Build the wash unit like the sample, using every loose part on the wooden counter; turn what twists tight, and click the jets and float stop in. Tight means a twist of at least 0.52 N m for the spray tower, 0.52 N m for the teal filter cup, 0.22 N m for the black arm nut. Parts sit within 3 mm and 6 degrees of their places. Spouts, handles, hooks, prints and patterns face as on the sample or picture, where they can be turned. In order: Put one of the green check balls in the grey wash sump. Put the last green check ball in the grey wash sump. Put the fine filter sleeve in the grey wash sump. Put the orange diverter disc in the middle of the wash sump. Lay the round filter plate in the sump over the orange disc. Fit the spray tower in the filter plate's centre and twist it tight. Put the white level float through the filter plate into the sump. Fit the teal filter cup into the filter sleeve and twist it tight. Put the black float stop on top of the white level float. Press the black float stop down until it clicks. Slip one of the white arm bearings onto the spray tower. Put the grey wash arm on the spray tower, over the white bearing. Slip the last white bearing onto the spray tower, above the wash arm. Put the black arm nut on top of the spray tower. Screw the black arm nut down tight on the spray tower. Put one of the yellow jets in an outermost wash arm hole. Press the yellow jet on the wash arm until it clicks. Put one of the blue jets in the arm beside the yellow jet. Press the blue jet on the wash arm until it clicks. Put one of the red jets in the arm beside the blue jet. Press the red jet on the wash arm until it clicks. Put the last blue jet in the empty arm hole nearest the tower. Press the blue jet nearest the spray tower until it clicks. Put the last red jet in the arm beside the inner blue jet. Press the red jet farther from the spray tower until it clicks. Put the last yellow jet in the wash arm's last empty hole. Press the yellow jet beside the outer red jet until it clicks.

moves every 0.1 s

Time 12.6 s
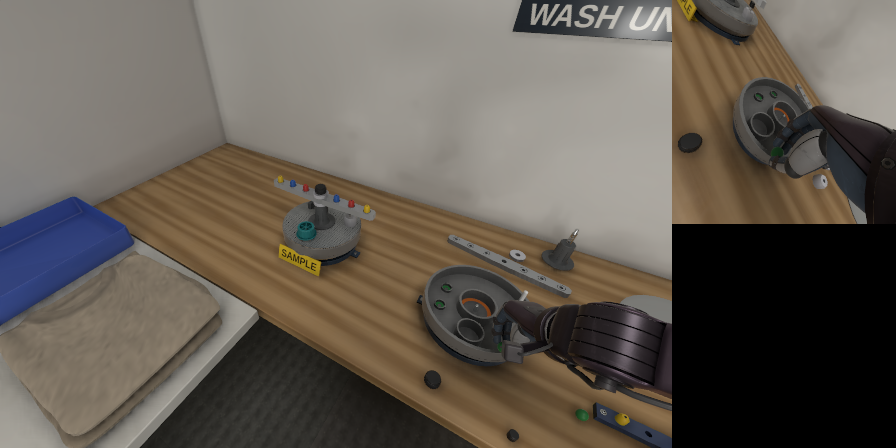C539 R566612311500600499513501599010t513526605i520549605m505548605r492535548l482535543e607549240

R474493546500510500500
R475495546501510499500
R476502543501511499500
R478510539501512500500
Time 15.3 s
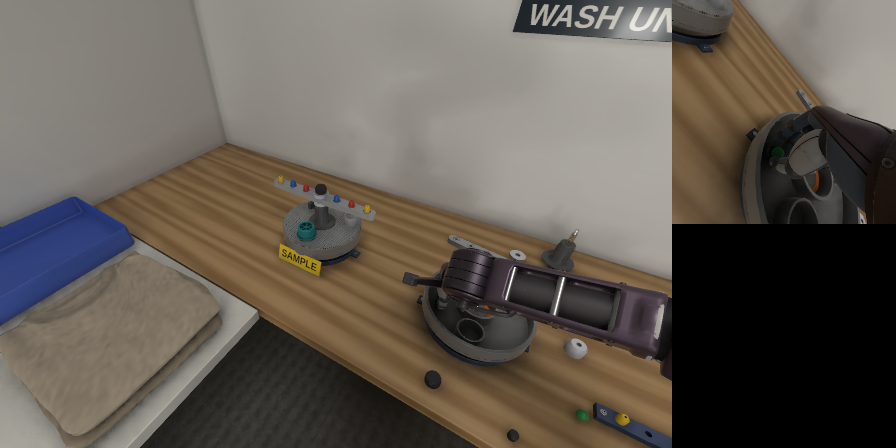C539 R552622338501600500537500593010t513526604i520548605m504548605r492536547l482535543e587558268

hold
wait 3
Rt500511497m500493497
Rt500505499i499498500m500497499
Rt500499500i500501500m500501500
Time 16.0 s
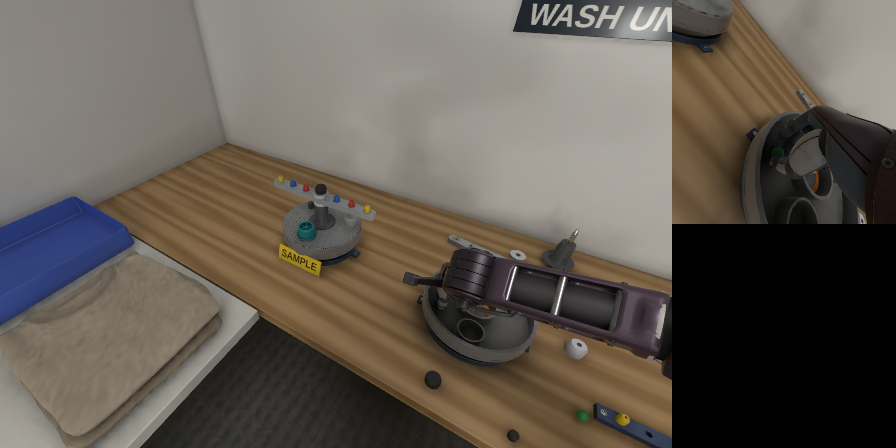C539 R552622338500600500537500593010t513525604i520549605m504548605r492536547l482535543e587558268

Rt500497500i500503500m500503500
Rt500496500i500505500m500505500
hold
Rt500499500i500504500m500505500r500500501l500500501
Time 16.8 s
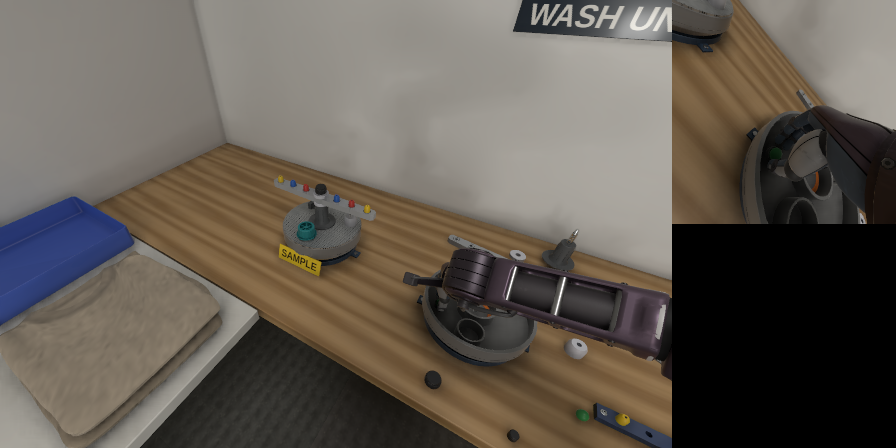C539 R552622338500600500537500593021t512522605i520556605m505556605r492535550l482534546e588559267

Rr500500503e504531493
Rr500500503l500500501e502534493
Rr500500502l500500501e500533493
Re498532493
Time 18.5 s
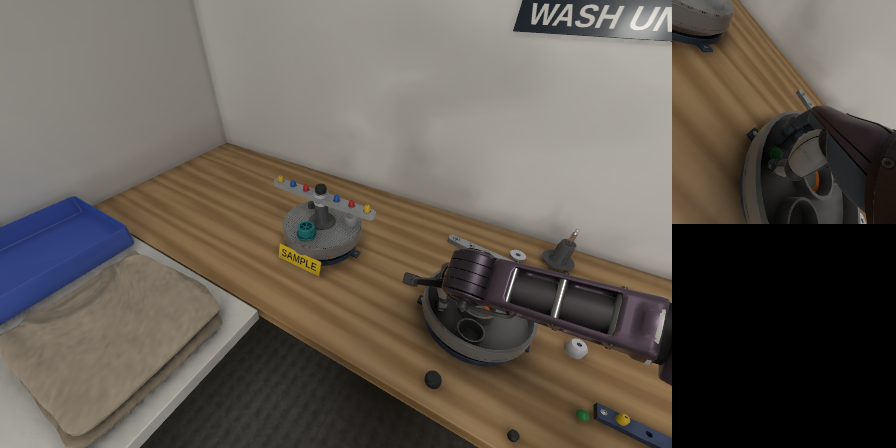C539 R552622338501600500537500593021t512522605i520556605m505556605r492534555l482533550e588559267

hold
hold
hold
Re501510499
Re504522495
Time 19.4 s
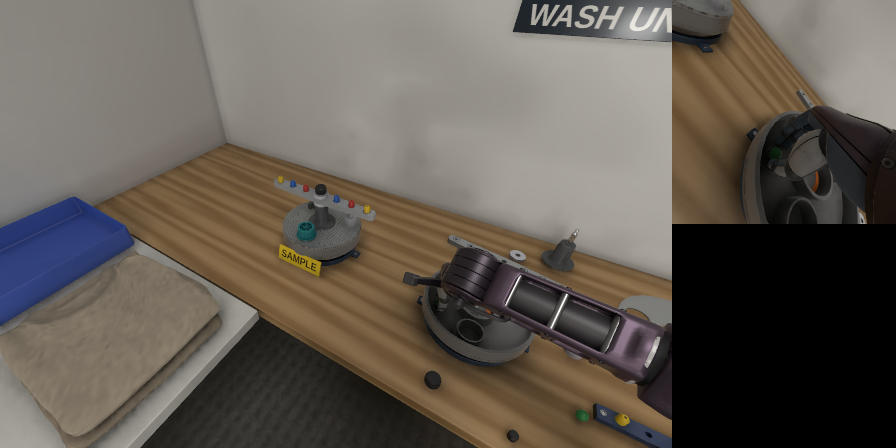C539 R552622338500600500537500593021t512522605i520556605m505556605r492534555l482533550e588572265

hold
hold
hold
R500487498e504488500
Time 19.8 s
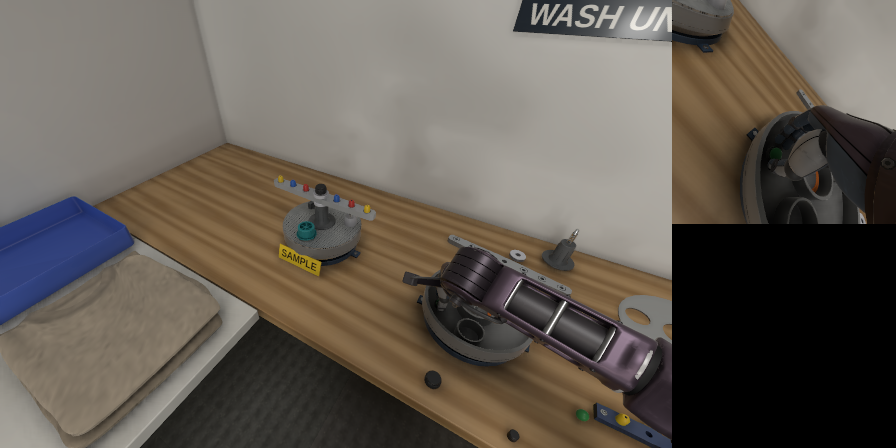C539 R552622338500600500537500593021t512522605i520556605m505556605r492534555l482533550e588576264

R504476495e510471499
R515473484e521460489
R527479472e529458477
R535488463500500501500e533461466
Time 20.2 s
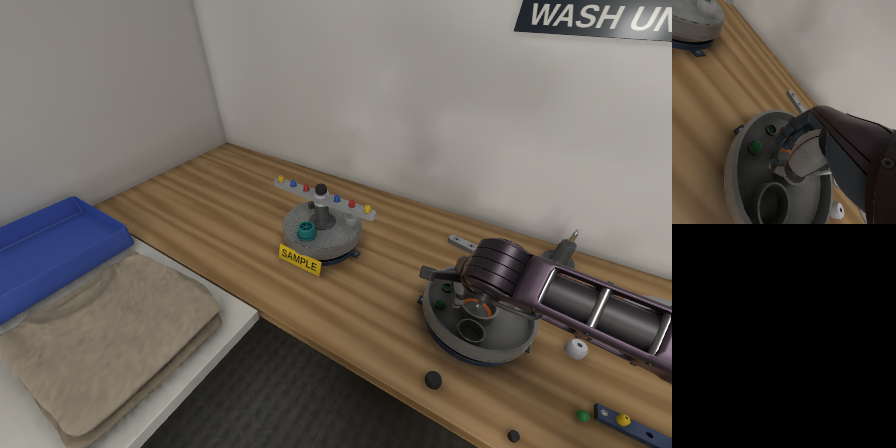C539 R558613332501600500537500593021t512522605i520556605m505556605r492534555l482533550e595563259

R537495460t500496500i500505500m500505500
R537499460
R538502460
R537502461
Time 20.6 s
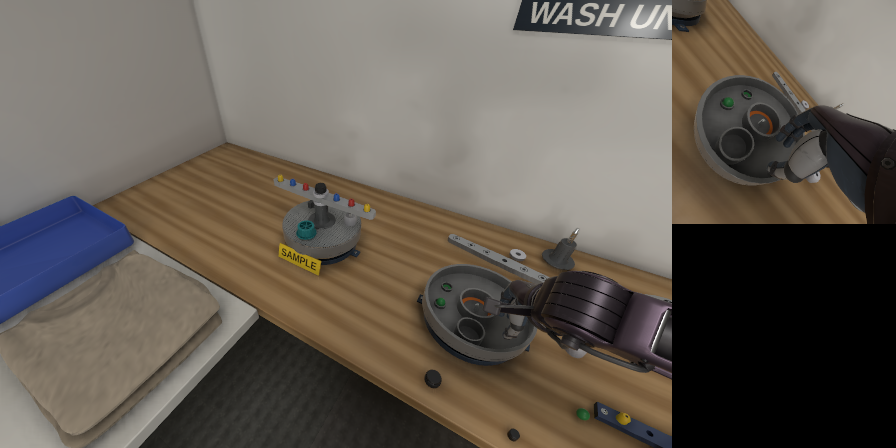C539 R573612316500600501537500593029t512519605i520560605m505560605r492534555l482533550e607557241

R537503460
R537504460e515494448
R537507461e511495449
R534514465
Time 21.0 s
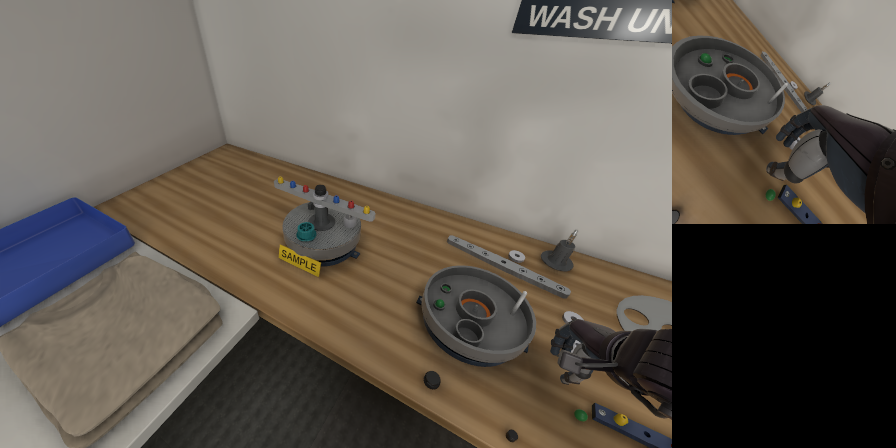C539 R589615300500600501537500593030t512518605i520561605m505561605r492534555l482533550e613557220

R528523470
R517525482
R507524492
R500515499
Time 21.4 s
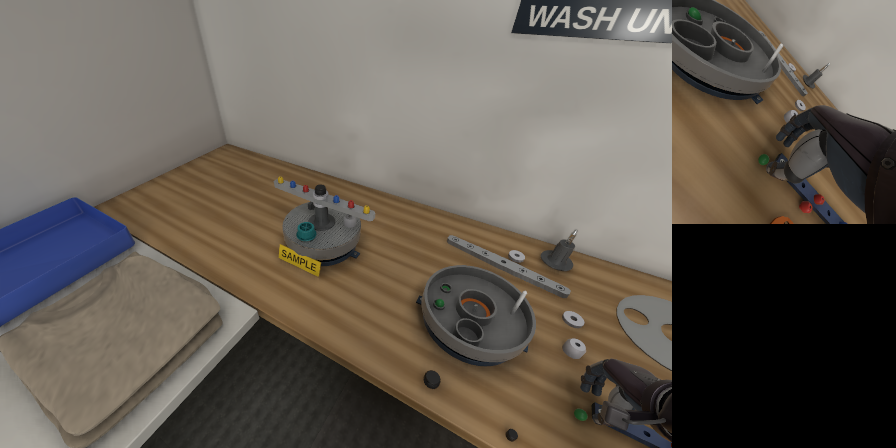C539 R597624292500600500537500593030t512518605i520561605m505561605r492534555l482533550e614561210

R499506501
hold
hold
hold
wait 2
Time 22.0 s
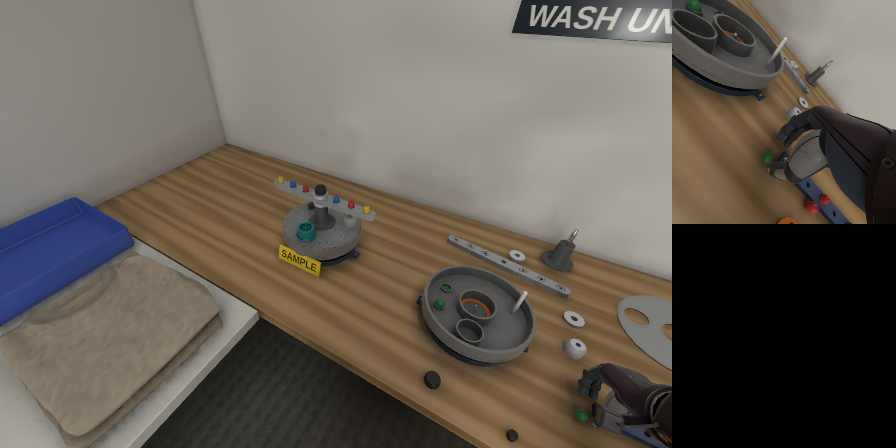C539 R597626292500600500537500593030t512518605i520561605m505561605r492534555l482533550e614561210

R499507500
R499515500
R499518500
R499516500t500506500i500495500m500496500
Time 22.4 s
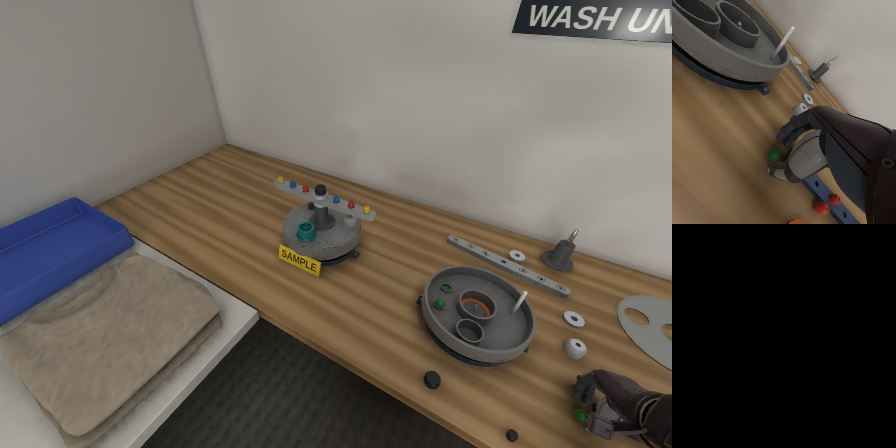C539 R597631292500600500537500593030t512518605i520561605m505561605r492534555l482533550e614564211

R499510500
Rt500506500i500495500m500496500
Rt500505500i500494500m500496500
Rt500505500i500495500m500496500
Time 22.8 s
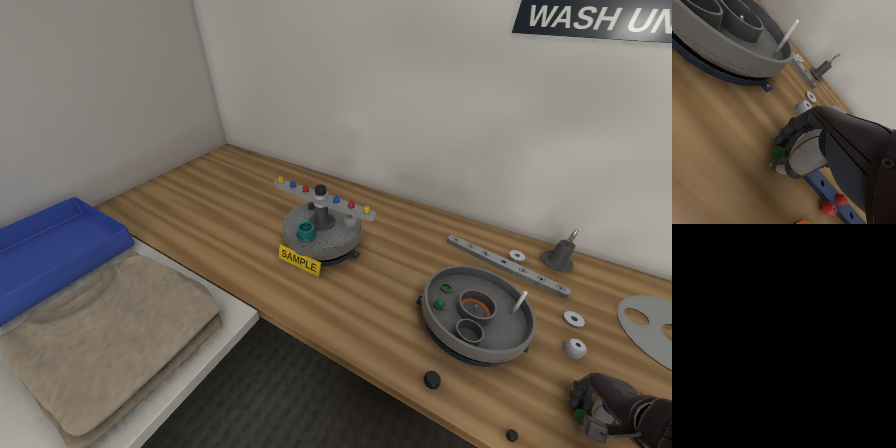C539 R597633292500600500537500593018t512525605i520555605m505556605r492534555l482533550e614565212

Rt500505500i500494500m500496500
Rt500505500i500494500m500496500
Rt500500499i500499499m500495500
Rt500503499i499497499m500499500
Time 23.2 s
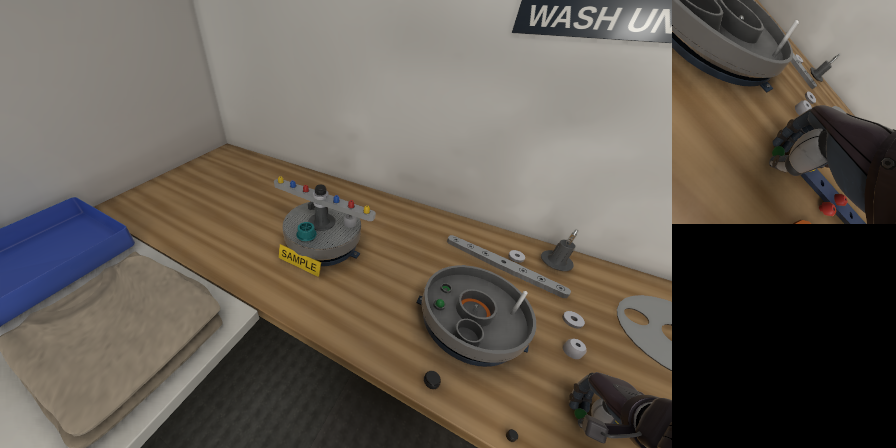C539 R597633292500600500537500593012t512527605i521550606m505552605r492534555l482533550e614565212

Rt501508498i499496499m500499499r500500499
Rt502514496i499494498m500498498r500500497l500500498
Rt501511497i499495498
Ri499494498m500496498
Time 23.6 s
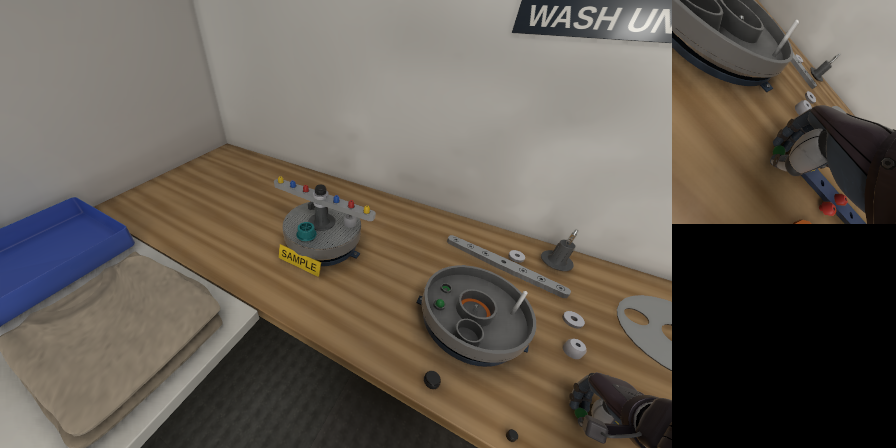C539 R597633292500600500537500593010t512529604i520551605m505553605r492534553l482533548e614565212

Rr499500498l501500498
R498492500500502500500r499500498
R497479502500504500500t502510497r500500498l501500498
R493467509500507500500m500495498r500500498l500500498
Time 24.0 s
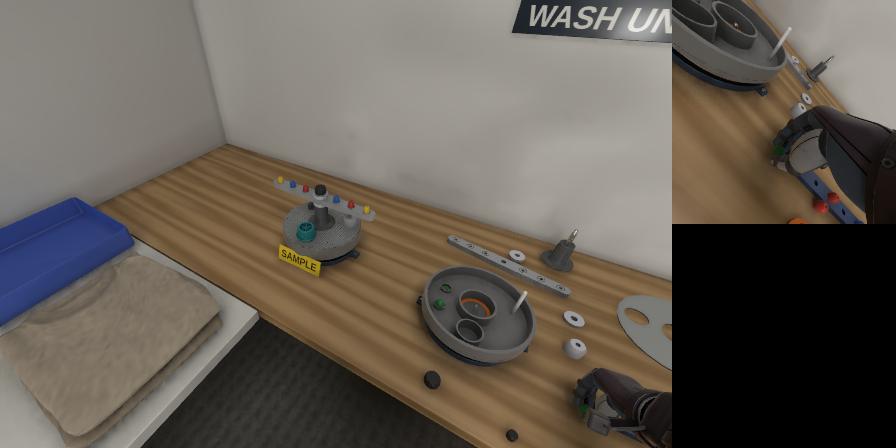C539 R597628292500600500540500591010t512529605i521550606m505553605r492534551l483533546e614564212

R486461518500511500500i498493498r500500498e500482522
R479464528500513500500t502511497r500500498l500500498
R474470536500514500500r500501498l500501498
R471479540499513500500t502512496
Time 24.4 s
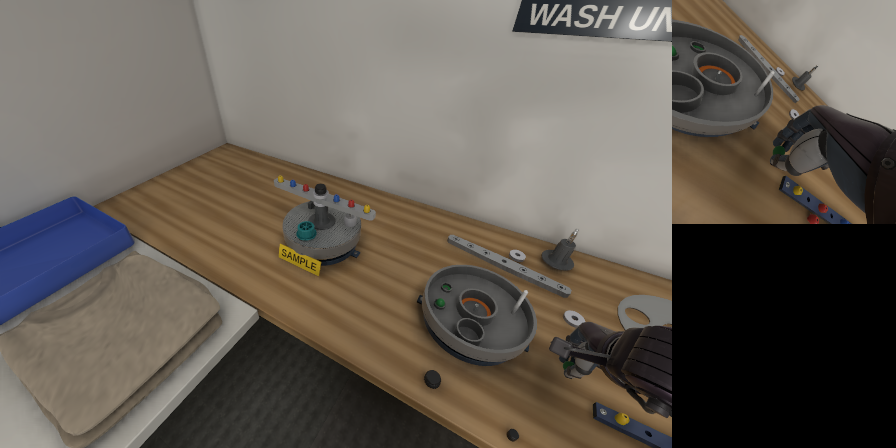C539 R588614304499600500556500583010t512529605i520550606m505552605r492534548l482533544e613557225

R468485543500512500500e478473563
R467488544500511499500r500501499l500501499e471462562
R468488544500511499500t502512496i499492497m499495498e463459559
R468490543500511500500e457468555
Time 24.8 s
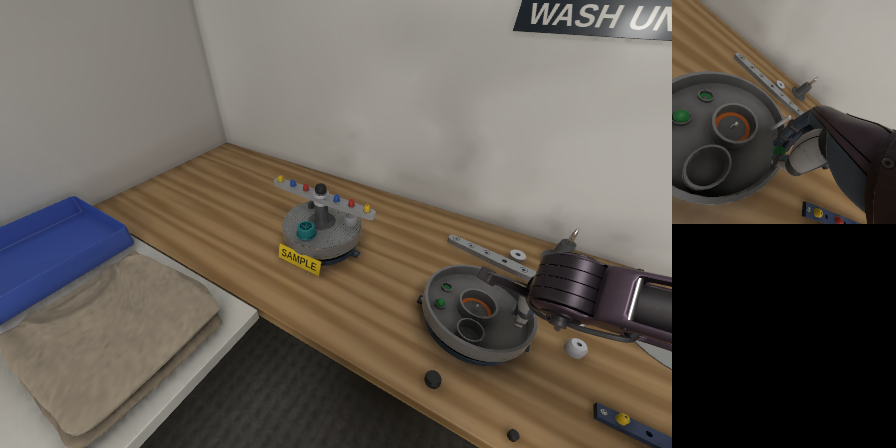C539 R577610319500600500567501574010t513529605i520550606m505552605r492535547l482534543e601545250

R468490543501512500500e454477550
R468492544501512499500e454492545
R468495543500512500500e453504542
R470505540500513500500
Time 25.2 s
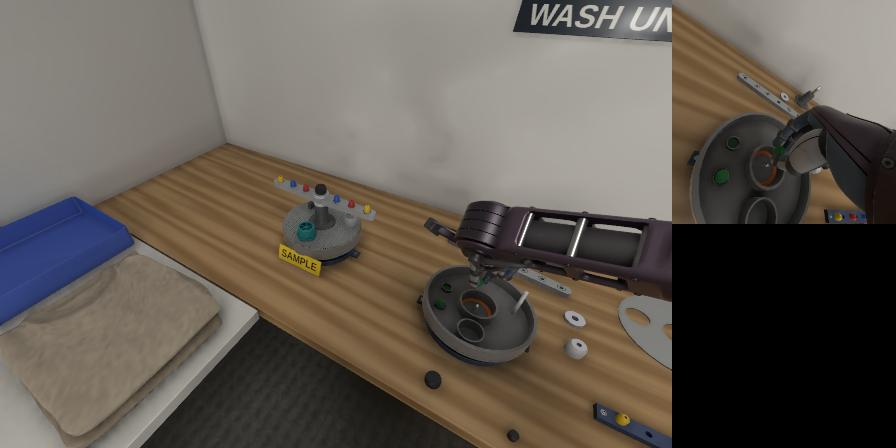C539 R564607339499600500580501560009t512529605i521550605m505552605r492535547l482535543e583540269

R474518534500514500500
R481527524501512499500e467535523
R491528511501508499500e484534511
R498522501e498526502
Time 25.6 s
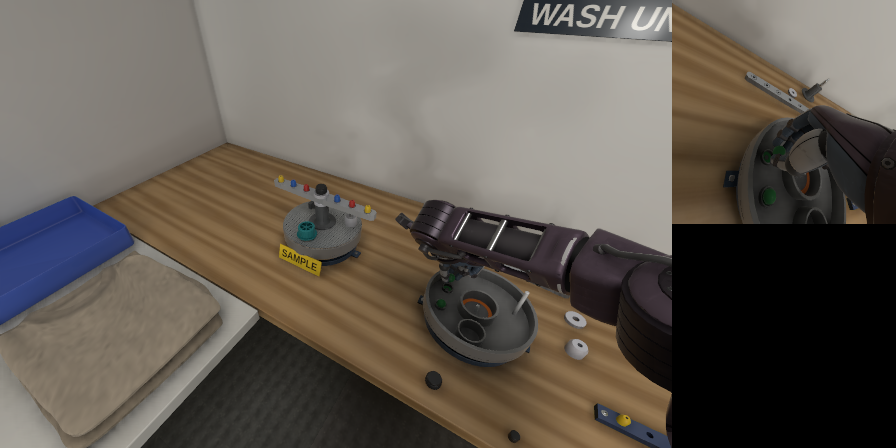C539 R558617348500600500588500547009t512529605i521549605m505552605r492535547l482535543e569552279

hold
R500502499
hold
hold
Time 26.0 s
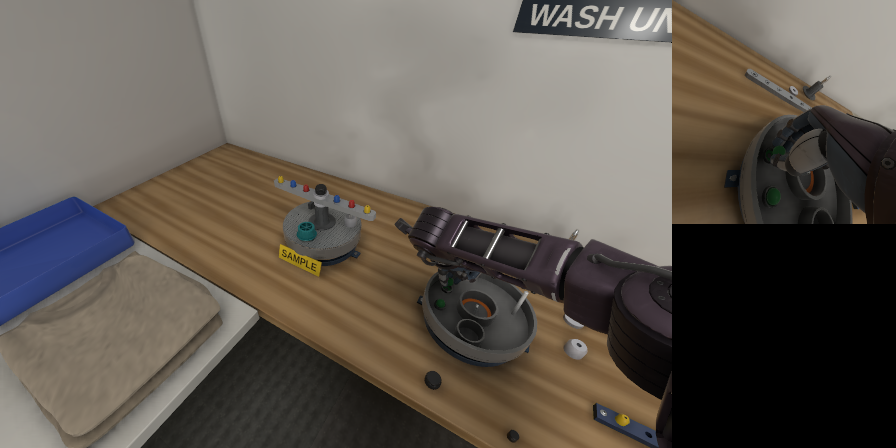C539 R558619348500600500588500547009t512529605i521549605m505552605r492535547l482535543e569555279

hold
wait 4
R499500500
R500502500
R500503500e501507500
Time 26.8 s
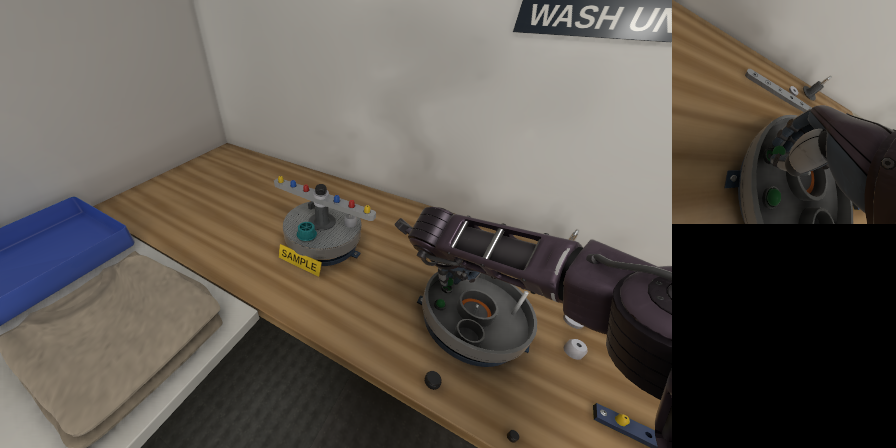C539 R558619348500600500588500547009t512529605i521549605m505552605r492535547l482535543e569556279

R500504500e501508500
R499505500
R499505499
R499506499
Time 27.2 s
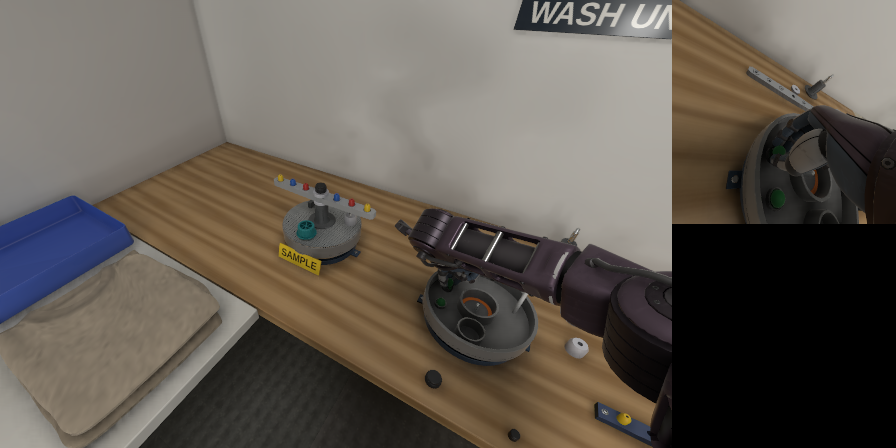C539 R558620348500600500588500548009t512529605i521549605m505552605r492535547l482535543e569557279

R499506499
R499506500
R499506499
R499499499
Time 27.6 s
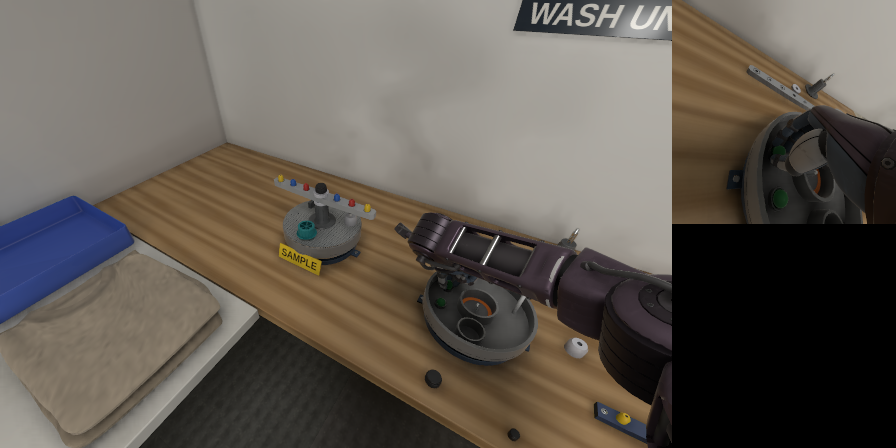C539 R558622348501600501588499547009t512529604i521549605m504552604r492535547l482535543e569558280

hold
hold
R499500500
hold
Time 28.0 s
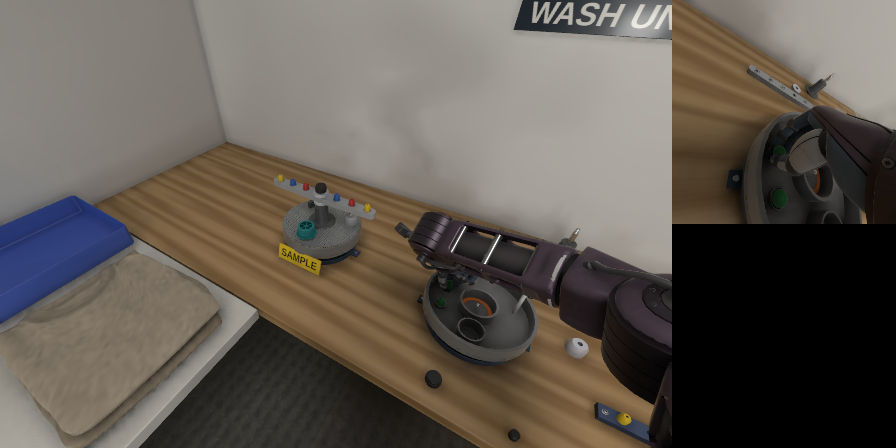C539 R558621348500600500588500547009t513529604i521549605m504552604r492535547l482535543e569558279

hold
Rt500507498i499496499m500498499
Rt500501500i500499500m500499500
Rt500498500i500502500m500502500
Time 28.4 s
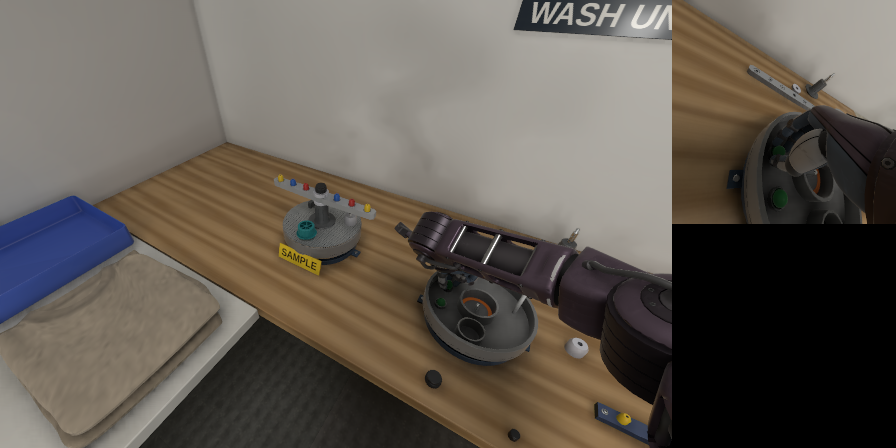C539 R558622348500600500588500547010t512528605i521550606m504552604r492535547l482535543e569558279

Rt500496500i500504500m500504500
Rt500496499i500505499m500505500
Rt500497500i500504500
R499499499t500497500i500503500m500500501r500500501l500500501
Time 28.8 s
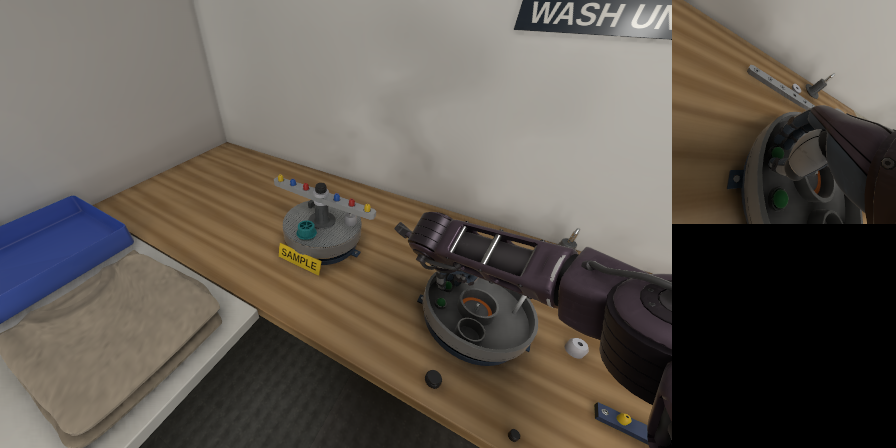C539 R558622348500600500588500547019t512524604i521555605m504557604r492535547l482535543e569558279

Rr500500503l500499502
R499492499i499501500m501499501r500499503
R499480499r500499506l500499505
R502467497l500500503e503466496
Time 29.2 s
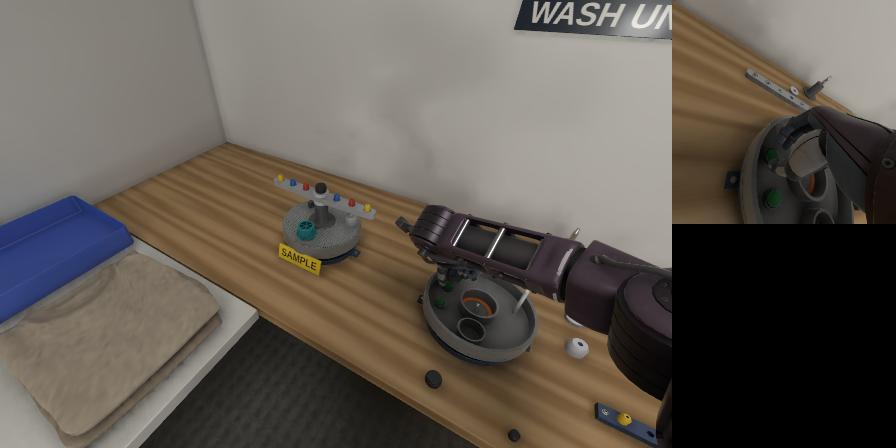C539 R558617348500600500588500548021t512522605i520556605m505556605r492534552l482533546e570556279

R508458492l500500502e504451493
R518457485500500500500m500501500r500500502l501499503e510445486
R528465476e520453478
R536477470t501489500i500512500m500512500e530467472
